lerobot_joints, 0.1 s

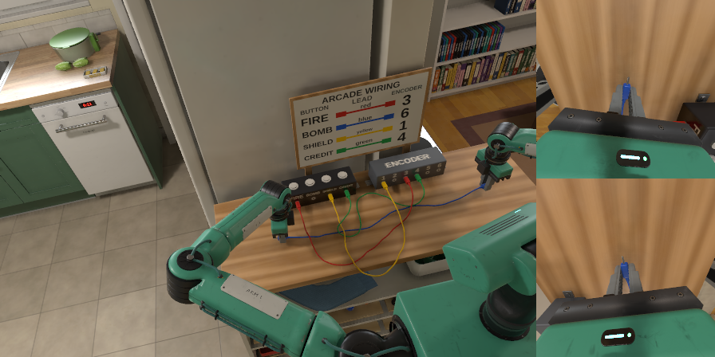R joints 103 56 -113 96 -84 76 -59, 607 -366 33, 1 1 -100, -99 -11 -1, 12. L joints 107 54 -118 102 -84 74 -56, 586 329 32, 1 0 -100, 98 -18 1, 12. Torso joints 618. Base. Camera -211 376 1130, 70 -3 -72, -18 -98 -13
{"right_j1.pos": 102.9, "right_j2.pos": 56.3, "right_j3.pos": -113.0, "right_j4.pos": 96.0, "right_j5.pos": -84.1, "right_j6.pos": 76.5, "right_j7.pos": -58.6, "right_grip.pos": 11, "left_j1.pos": 107.1, "left_j2.pos": 54.1, "left_j3.pos": -118.5, "left_j4.pos": 101.9, "left_j5.pos": -83.5, "left_j6.pos": 73.6, "left_j7.pos": -55.7, "left_grip.pos": 11, "t1.pos": 618.5, "forward.pos": 0.0, "left.pos": 0.0, "turn_left.pos": 0.0}

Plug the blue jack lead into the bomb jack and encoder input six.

{"right_j1.pos": 104.4, "right_j2.pos": 54.8, "right_j3.pos": -111.4, "right_j4.pos": 95.6, "right_j5.pos": -82.5, "right_j6.pos": 79.1, "right_j7.pos": -68.2, "right_grip.pos": 0, "left_j1.pos": 108.5, "left_j2.pos": 51.9, "left_j3.pos": -116.9, "left_j4.pos": 101.0, "left_j5.pos": -81.4, "left_j6.pos": 75.8, "left_j7.pos": -64.3, "left_grip.pos": 0, "t1.pos": 618.5, "forward.pos": 0.0, "left.pos": 0.0, "turn_left.pos": 0.0}
